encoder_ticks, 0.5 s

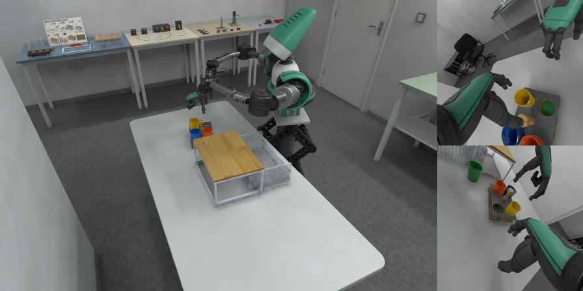R joints 93 56 -88 110 98 -53 -14, 472 -94 122, 2 2 -100, 41 91 3, 70, tips 15 4 124, 23 89 125, 6 89 125, -10 41 66, -22 39 60. L joints 111 53 -101 106 89 -53 20, 529 120 170, 0 -2 -100, -81 58 -1, 80, tips 15 1 125, 24 -94 126, 6 -94 125, -10 -39 64, -21 -39 58. Torso joints 290. Base. Camera 400 1513 930, 1 -81 -59, -100 1 -2
3110,2685,1047,3300,3159,1440,1885,70,15,4,124,23,89,125,6,89,125,-10,41,66,-22,39,60,3314,2648,894,3248,3059,1444,2276,80,15,1,125,24,-94,126,6,-94,125,-10,-39,64,-21,-39,58,290,0,0,2048

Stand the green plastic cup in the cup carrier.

3106,2683,1045,3298,3157,1443,1884,70,15,3,124,23,89,125,6,89,125,-10,41,66,-21,39,60,3250,2799,972,3271,3387,1329,1632,80,16,1,125,24,-94,126,6,-93,125,-10,-40,66,-21,-39,59,292,0,0,2048
